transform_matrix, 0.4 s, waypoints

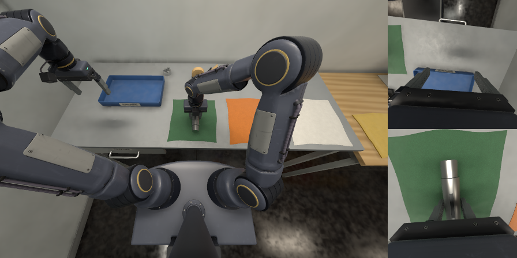R 418 -8 886, 0 0 -100, 1 -100 0, 40. L 411 411 1089, 0 0 -100, 0 100 0, 110. Base. Head 0 63. Camera 37 1 1489, 45 0 -89, 0 -100 0
right matrix: 1.000 0.010 0.000 0.418 0.010 -1.000 -0.003 -0.008 0.000 0.003 -1.000 0.886; gripper: 0.040
left matrix: -1.000 0.000 -0.002 0.411 0.000 1.000 -0.002 0.411 0.002 -0.002 -1.000 1.089; gripper: 0.110
base: 0.000 0.000 0.000
head: -0.002 1.100

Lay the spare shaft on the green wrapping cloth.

right matrix: 1.000 0.010 0.002 0.418 0.010 -1.000 -0.003 -0.008 0.002 0.003 -1.000 0.881; gripper: 0.001
left matrix: -1.000 0.000 -0.001 0.411 0.000 1.000 -0.001 0.411 0.001 -0.001 -1.000 1.089
